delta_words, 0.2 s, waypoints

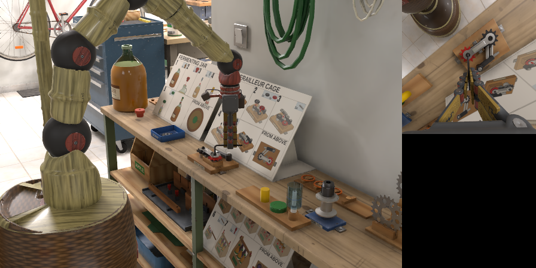R 92 614 1572, 2 100 1, 4 -1 100, 3. Base. Camera 708, 0 35 94, 100 1 0

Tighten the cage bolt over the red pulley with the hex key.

R left 8 down 1 near 22 cw 26 close 3 B500500500
